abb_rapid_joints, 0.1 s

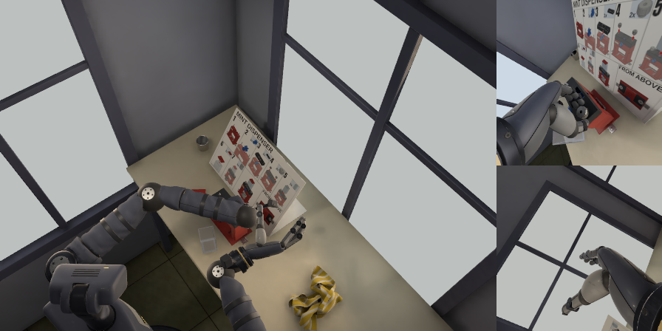R joints 139 51 -105 126 -152 85 7, 544 -203 553, 89 39 23, 40 -92 0, 96, tips 15 -12 123, 21 106 124, 4 106 125, -13 107 122, -28 104 102. L joints 102 -2 -97 63 74 -113 126, 601 13 174, 0 0 -100, -38 -92 0, 31, tips 15 -24 124, 23 -70 125, 6 -70 126, -10 -40 66, -21 -39 59. Torso joints 665. Base. Camera 68 -523 1686, 40 36 -84, 67 -74 0
T_ROB_R: MoveAbsJ [139.2,51.3,-105.3,126.2,-152.1,85.3,6.7], vmax, fine, tool0;
T_ROB_R: g_MoveTo 96.0;
T_ROB_R: Set_thumb [14.9,-12.0,123.1];
T_ROB_R: Set_index [21.1,105.7,124.2];
T_ROB_R: Set_middle [3.9,106.3,125.3];
T_ROB_R: Set_ring [-12.5,106.7,121.6];
T_ROB_R: Set_little [-28.2,104.4,102.2];
T_ROB_L: MoveAbsJ [101.6,-2.2,-96.7,62.5,74.2,-112.5,125.7], vmax, fine, tool0;
T_ROB_L: g_MoveTo 30.8;
T_ROB_L: Set_thumb [14.6,-24.1,123.9];
T_ROB_L: Set_index [23.3,-69.7,125.1];
T_ROB_L: Set_middle [6.5,-70.1,125.6];
T_ROB_L: Set_ring [-10.3,-40.5,66.3];
T_ROB_L: Set_little [-21.2,-39.4,59.1];
Set_torso [665.4];
Set_base [0.0,0.0,0.0];

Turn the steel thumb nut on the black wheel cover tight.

T_ROB_R: MoveAbsJ [139.4,51.2,-105.2,126.2,-151.9,85.3,6.6], vmax, fine, tool0;
T_ROB_L: MoveAbsJ [103.0,-7.6,-101.5,51.6,82.2,-115.4,133.4], vmax, fine, tool0;
T_ROB_L: g_MoveTo 11.5;
T_ROB_L: Set_thumb [14.6,-35.1,123.9];
T_ROB_L: Set_index [23.3,-58.7,125.1];
T_ROB_L: Set_middle [6.5,-57.1,124.6];
T_ROB_L: Set_ring [-10.3,-40.5,66.5];
T_ROB_L: Set_little [-20.9,-39.5,59.2];
